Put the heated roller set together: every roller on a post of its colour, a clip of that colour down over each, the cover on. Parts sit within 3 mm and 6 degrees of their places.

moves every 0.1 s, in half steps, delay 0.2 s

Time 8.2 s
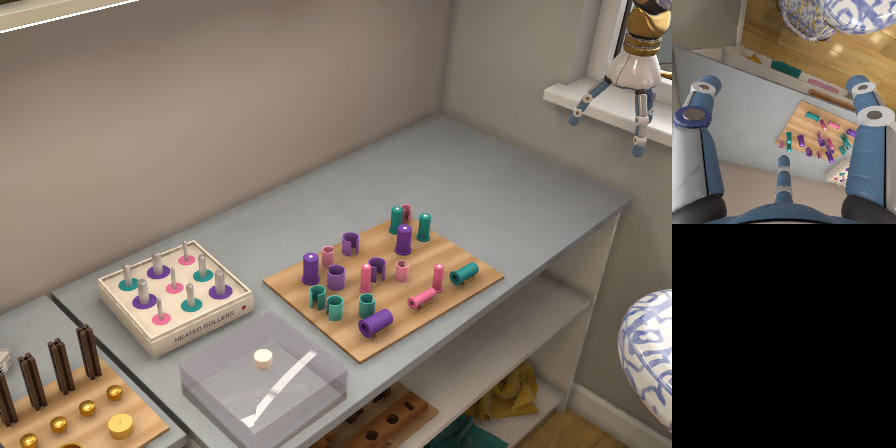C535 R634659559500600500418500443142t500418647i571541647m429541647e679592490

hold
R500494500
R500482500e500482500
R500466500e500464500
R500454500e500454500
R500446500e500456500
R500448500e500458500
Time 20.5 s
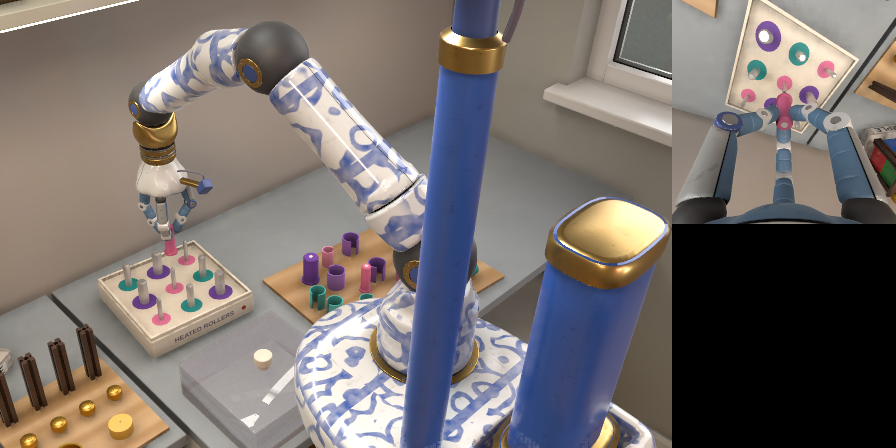C535 R429702531500600500418500443013t500486645i513507646m487507646e483599483

R496558500
R500562500
R501564502
R501560502t500510495i486492492m514492492e480530509
R500546500t500503499i495497498m505497498e484524505
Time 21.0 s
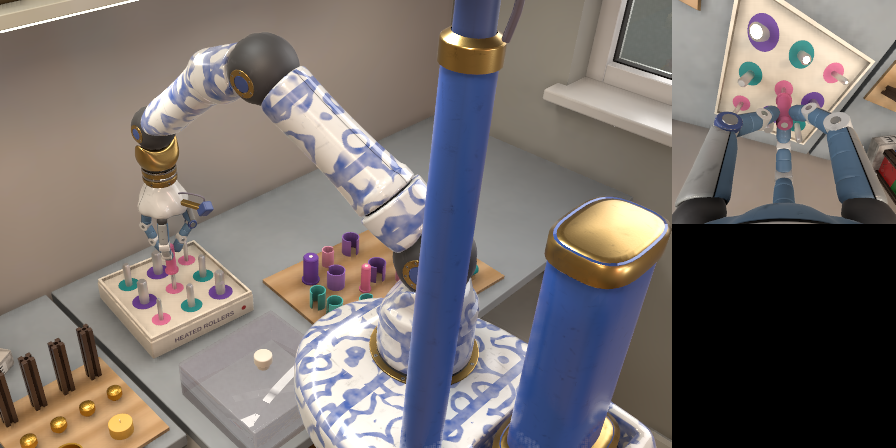C535 R428715531500600500418500443013t500486645i513507646m487507646e479603485

R500530500t500499500i501500500m499500500e490516503
R500516500t500499500i501501500m499501500
Rt500499500i501501500m498501500
Rt500498500i502501500m498501500
Rt500494500i505503500m494504500
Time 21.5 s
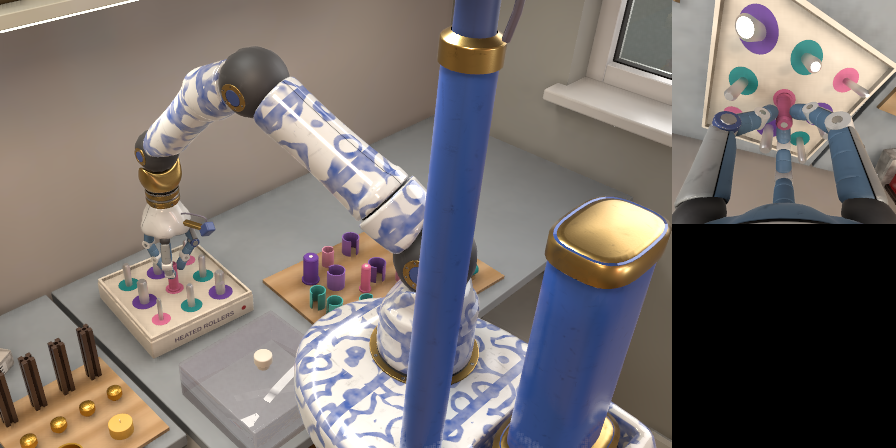C535 R428724531499600501418500443017t500484646i515508646m486508646e476609487

Rt500492500i506504500m494504500
hold
R500496500
R503480501i501501501
R508458502t500498501i503502501m497502501
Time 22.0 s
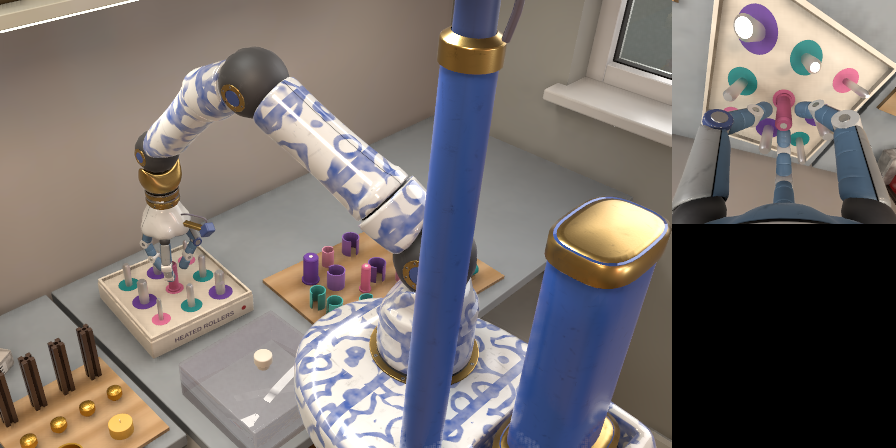C535 R428724531499600501418500443032t500475646i521512646m480512646e476609487

R533450508t500496501i504502501m496503501
R559452517
R589472524m497502500
R611496530
R622512533497498499500
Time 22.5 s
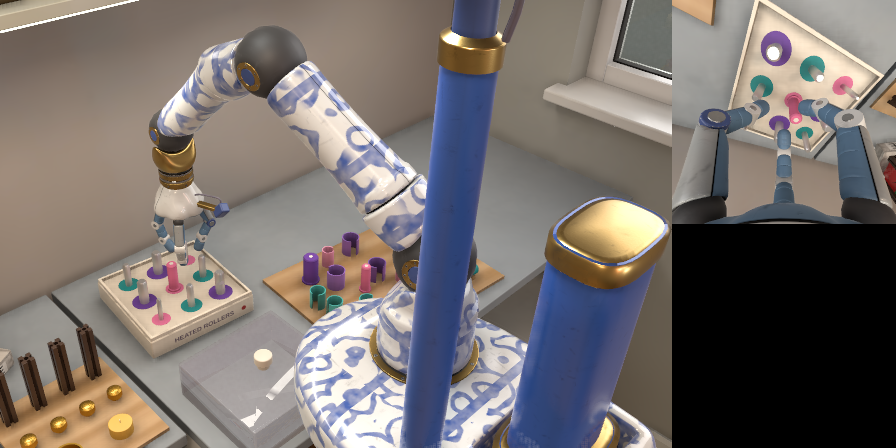C535 R440713534499600501418500443040t500472647i524514647m476514647e485599487

R625514535
R627514534499500498500e548482527
R624514534
R622518533
R617520533
